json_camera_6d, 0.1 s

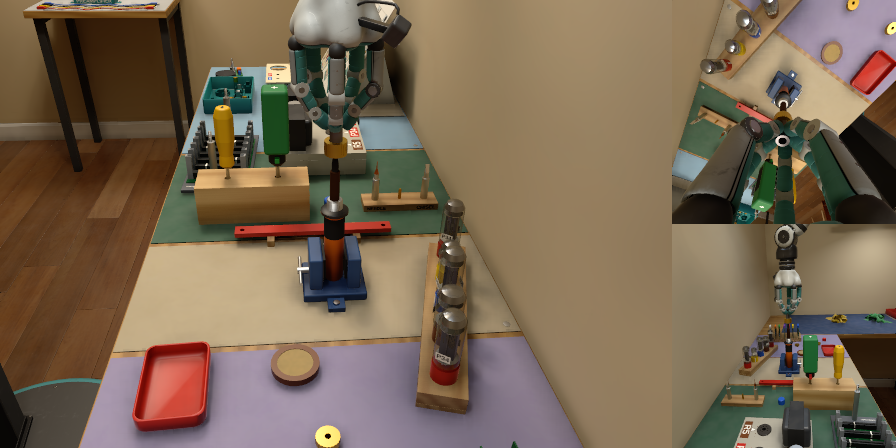R -1 -131 659, -1 84 54, -96 -16 23, 10, tips 0 -15 147, 12 -4 147, 7 9 147, -6 11 148, -14 -4 147. Base. Camera 506, 2 -84 -54
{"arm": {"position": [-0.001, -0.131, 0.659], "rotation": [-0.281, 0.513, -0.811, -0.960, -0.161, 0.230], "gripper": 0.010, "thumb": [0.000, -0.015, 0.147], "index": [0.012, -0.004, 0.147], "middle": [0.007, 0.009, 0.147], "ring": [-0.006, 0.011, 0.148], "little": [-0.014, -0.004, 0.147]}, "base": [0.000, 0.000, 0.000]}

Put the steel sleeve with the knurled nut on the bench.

{"arm": {"position": [-0.026, -0.143, 0.644], "rotation": [-0.314, 0.503, -0.805, -0.949, -0.186, 0.254], "gripper": 0.000, "thumb": [0.000, 0.000, 0.139], "index": [-0.003, 0.001, 0.138], "middle": [-0.003, -0.002, 0.138], "ring": [0.003, -0.006, 0.136], "little": [0.003, -0.003, 0.137]}, "base": [0.000, 0.000, 0.000]}
